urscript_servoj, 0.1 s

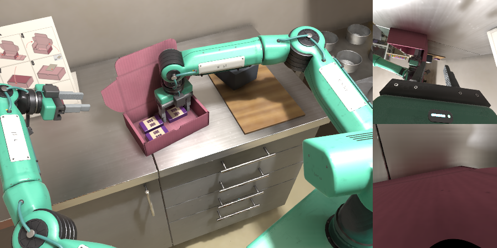R joints 107 17 -100 81 -77 86 -112, 650 -29 18, 5 -1 -100, -10 -99 1, 78. L joints 94 32 -77 43 -39 91 -76, 768 216 134, -7 -86 -50, 100 -8 0, 48. Torso joints 443. Base. Camera 48 333 786, 54 -36 -76, -60 -80 -4
servoj([1.8596, 0.2896, -1.7517, 1.4067, -1.3402, 1.5083, -1.9502]) # right
rq_move(73) # right
servoj([1.6446, 0.5516, -1.3475, 0.7497, -0.6848, 1.5936, -1.3251]) # left
rq_move(144) # left
set_torso([0.443])
set_base([0.000, 0.000, 0.0000])

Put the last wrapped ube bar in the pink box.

servoj([1.8714, 0.2902, -1.7434, 1.4037, -1.3315, 1.5224, -1.9524]) # right
rq_move(60) # right
servoj([1.6445, 0.5525, -1.3473, 0.7511, -0.6847, 1.5930, -1.3249]) # left
